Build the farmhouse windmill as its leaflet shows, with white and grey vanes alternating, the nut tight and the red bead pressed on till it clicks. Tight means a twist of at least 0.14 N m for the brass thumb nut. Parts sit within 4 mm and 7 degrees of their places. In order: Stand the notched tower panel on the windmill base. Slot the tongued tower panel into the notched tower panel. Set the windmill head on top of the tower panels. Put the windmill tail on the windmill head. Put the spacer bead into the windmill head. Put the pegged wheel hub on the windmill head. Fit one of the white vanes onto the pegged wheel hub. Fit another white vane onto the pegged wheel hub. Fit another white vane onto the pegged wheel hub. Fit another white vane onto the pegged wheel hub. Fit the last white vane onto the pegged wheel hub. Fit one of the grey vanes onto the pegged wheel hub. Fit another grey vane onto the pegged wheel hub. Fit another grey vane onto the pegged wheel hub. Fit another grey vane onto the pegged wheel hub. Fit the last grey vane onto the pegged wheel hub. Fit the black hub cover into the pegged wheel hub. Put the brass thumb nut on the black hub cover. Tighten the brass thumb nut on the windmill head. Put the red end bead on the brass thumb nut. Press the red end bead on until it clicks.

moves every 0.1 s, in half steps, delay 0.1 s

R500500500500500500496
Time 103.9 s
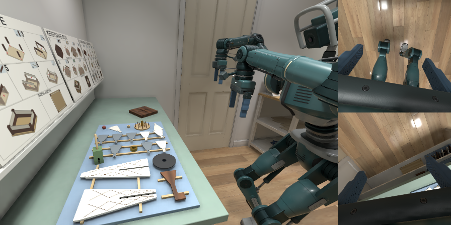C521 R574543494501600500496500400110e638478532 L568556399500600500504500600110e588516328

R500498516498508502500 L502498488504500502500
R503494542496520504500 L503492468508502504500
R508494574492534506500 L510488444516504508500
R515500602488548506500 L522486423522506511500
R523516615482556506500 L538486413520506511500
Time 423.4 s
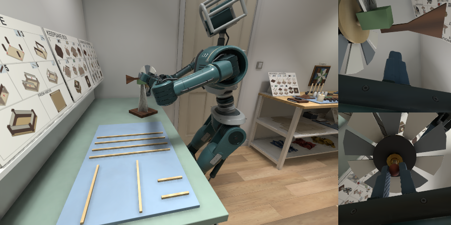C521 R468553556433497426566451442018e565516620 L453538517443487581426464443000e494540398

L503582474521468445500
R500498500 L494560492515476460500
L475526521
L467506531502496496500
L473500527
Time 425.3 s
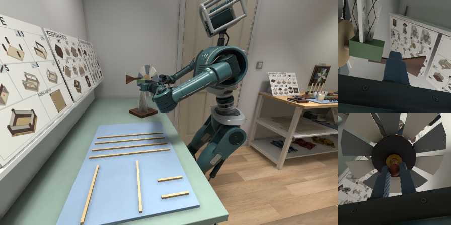C521 R467553555433494426566451444018e564517620 L445552521426499567433497426000e495550408

R494498492 L479492525
R494498494 L481492527
R496500494 L485492524498502500500
R496500494 L489494522
R496500494 L494498514
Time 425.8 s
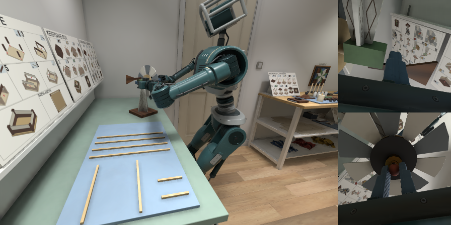C521 R465552553433493426567451444018e562518620 L440550527427499568432496427000e492548415

R494500494 L502500510
R494500494 L504500504
R496498496 L504500504
hold
R500500500
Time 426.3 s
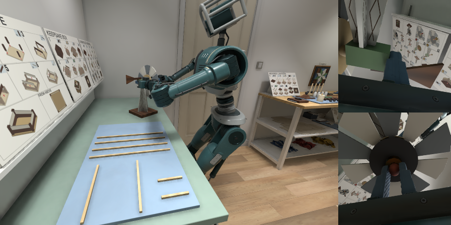C521 R464552551433493426567451444018e560519620 L440550529427500568432496427000e491547417

hold
hold
hold
hold
hold
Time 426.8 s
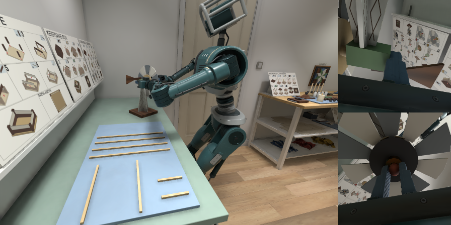C521 R464552551433493426567451444018e560519620 L440550529427500568432496427000e491547417

R500500500500498500510
R500500500500498500508
R500500500500500500500
hold
R500500500
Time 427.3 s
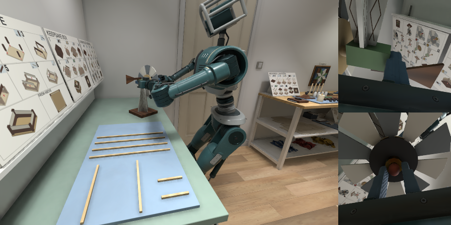C521 R464552551433493426567451444026e560519620 L440550529427500568432496427000e491547417

R504500504
R510500512
R514502516
R514502516
R510502512
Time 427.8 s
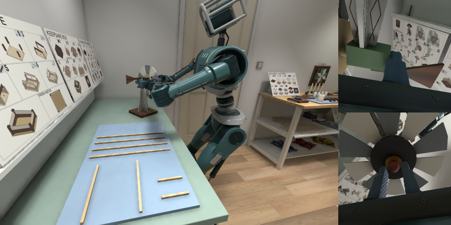C521 R466553554433493426567451444026e562518620 L440550529427500568432496427000e491547417

hold
hold
R500500500500500500474
hold
hold
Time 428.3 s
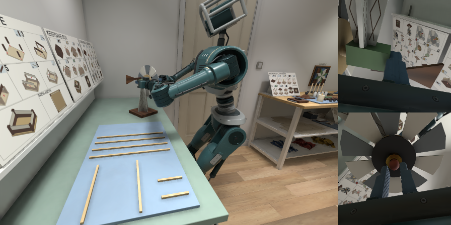C521 R467553555433493426567451444016e563517620 L440550529427500568432496427000e491547417

hold
hold
R498500498
R496498496
R494498494 L502500500
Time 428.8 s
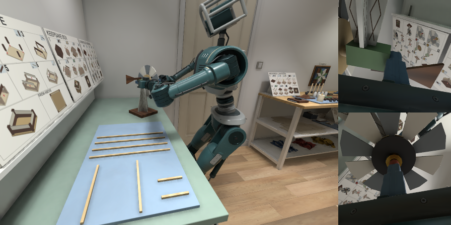C521 R467553555433493426567451444000e563517620 L440550529427500568432496427000e491547417

R494500494 L504500502
R494500494 L504502504
R494500492 L506502506
R492500490 L506502508
R492500488 L508502510
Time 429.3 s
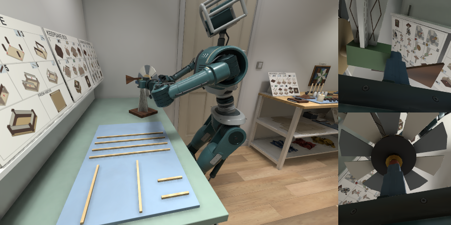C521 R466552554433493426567451444000e562518620 L440550529426499568433496426000e491548417

R492500488 L510502512
hold
hold
hold
R492500486 L512502512
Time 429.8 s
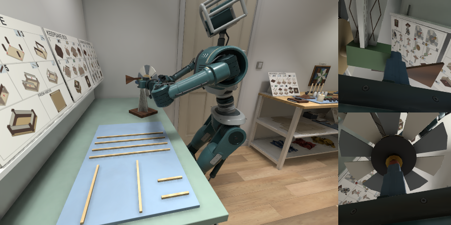C521 R466552554433493426567451444000e562518620 L440550529426499567433496426000e491548418

R490500484 L514502514500504500500
R490500484
hold
hold
hold
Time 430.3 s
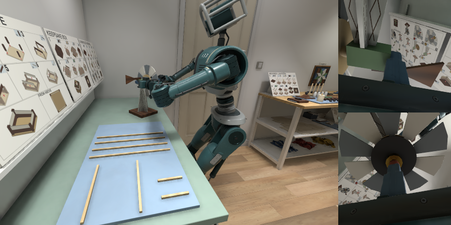C521 R466552553433493426567452443000e562518620 L440550529425499566434496425000e491548418

hold
hold
hold
hold
hold
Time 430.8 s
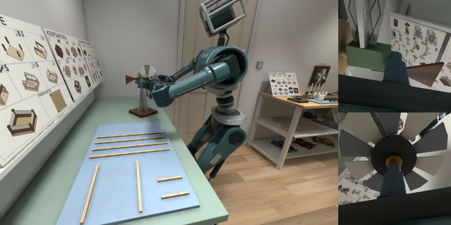C521 R466552553433493426567452443000e562518620 L440550529425499566434496425000e491548418

hold
hold
R496500490 L514502514
R500500494 L510502510
R504500498 L506502506
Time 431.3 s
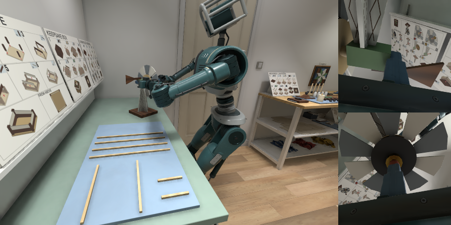C521 R466552554433493426567452444000e562518620 L440550529426499567433496426000e491548418

R506502504 L502502502
R508502508 L498502496
R512502514500500500540 L494500490
R523502523500500500540 L504498482
R531504531500500500540 L515498472
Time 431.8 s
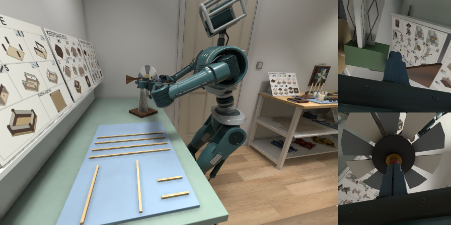C521 R468553556433493426567451444005e564517620 L440550528427499568432496427000e491548416

R537504539500500500540 L527500463
R539504543500500500540 L535502459500500500540
R533504537500500500540 L541502459500500500540
R525504527500500500534 L541500459500500500540
R512502514 L533500467500500500540
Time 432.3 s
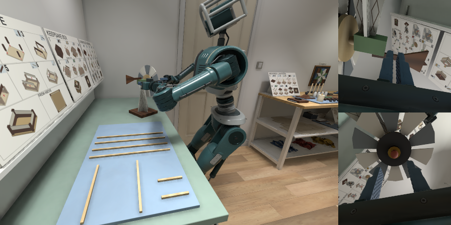C521 R477554566433494426567451444050e572512619 L449550518427500568432496427012e494548406

R504500504 L523500477500500500534
L514500490
L504500496
hold
hold
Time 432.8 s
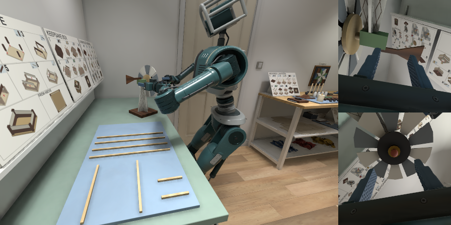C521 R479554567433493426567451444070e573511619 L453550514427500568432496427050e497549401

hold
hold
hold
hold
hold
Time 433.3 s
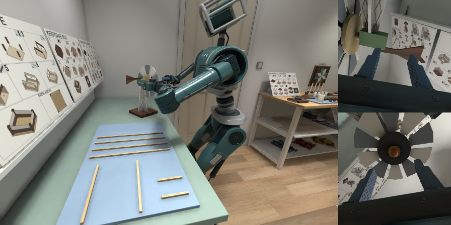C521 R479554567433493426567451444070e573511619 L453550514427500568432496427050e497549401

hold
hold
hold
hold
hold
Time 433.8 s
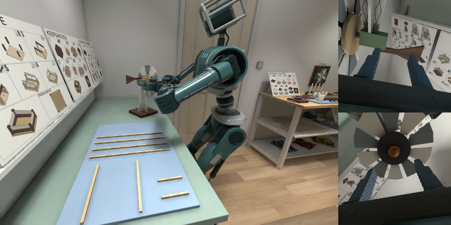C521 R478554567433493426567451444070e573511619 L453550514427500568432496427050e497549401

done
